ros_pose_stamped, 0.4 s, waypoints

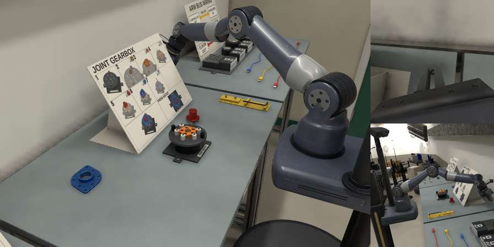R 762 -235 51, 47 19 -86, 38 -93 0, 13. Base. Camera 99 924 584, 36 -78 -51, -91 -41 0
pose: {position: {x: 0.7617, y: -0.2352, z: 0.0513}, orientation: {x: -0.947, y: -0.185, z: -0.256, w: 0.051}}
gripper: {position: 0.0129}
base: {forward: 0.0000, left: 0.0000, turn_left: 0.000}

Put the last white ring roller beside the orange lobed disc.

pose: {position: {x: 0.6699, y: -0.2805, z: 0.0821}, orientation: {x: -0.941, y: -0.216, z: -0.254, w: 0.059}}
gripper: {position: 0.0079}
base: {forward: 0.0001, left: -0.0001, turn_left: 0.000}
